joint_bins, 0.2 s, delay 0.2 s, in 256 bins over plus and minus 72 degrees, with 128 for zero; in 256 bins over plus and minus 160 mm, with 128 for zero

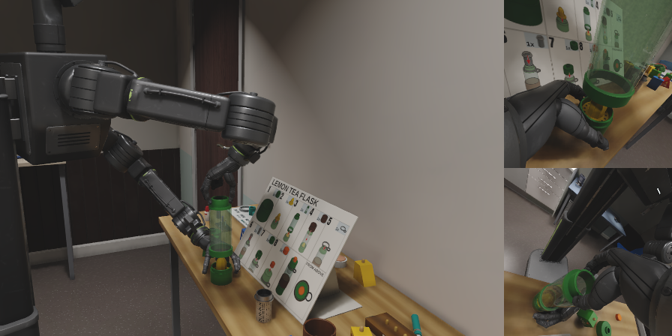R joints 78 53 -96 103 116 -81 -100, 389 -193 237, 0 0 -100, -80 60 0, 41, tips 13 9 104, 19 63 105, 5 63 105, -9 36 47, -18 35 43. L joints 46 -1 -110 48 14 16 108, 393 -194 28, -45 -68 -58, -84 55 1, 77, tips 13 6 105, 20 -84 105, 5 -84 105, -9 -33 55, -18 -33 50. Torso joints 925. Base. Camera -244 -1038 586, 64 73 -24, 75 -66 2

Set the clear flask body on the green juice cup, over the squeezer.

128 128 128 128 128 128 128 84 128 128 128 128 128 128 128 128 128 128 128 128 128 128 128 128 128 128 128 128 128 128 243 128 128 128 128 128 128 128 128 128 128 128 128 128 128 128 128 128 128 128
